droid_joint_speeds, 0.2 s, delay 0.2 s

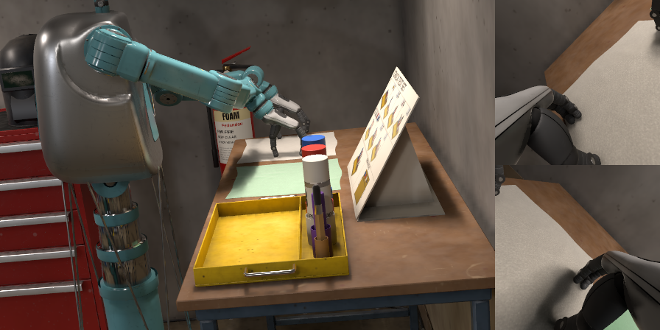R joints 67 -6 -89 64 25 -82 93, 527 57 15, -1 0 -100, 96 -28 -1, 61, tips 15 9 125, 21 85 125, 4 85 125. L joints 40 32 -32 78 40 -59 4, 589 270 15, 0 0 -100, -96 27 0, 62, tips 15 -8 124, 21 -85 125, 4 -85 125. Torso joints 349. Base. Camera 56 -2095 595, 15 95 -27, 98 -19 -12

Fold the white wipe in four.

[0.00, 0.00, 0.00, 0.00, 0.00, 0.00, 0.00, 0.42, 0.000, 0.021, 0.000, 0.000, -0.022, 0.000, 0.002, -0.018, 0.004, 0.00, 0.00, 0.00, 0.00, 0.00, 0.00, 0.00, 0.43, -0.001, -0.027, 0.000, 0.000, 0.019, 0.000, 0.000, 0.022, -0.002, 0.000, 0.000, 0.000, 0.00]
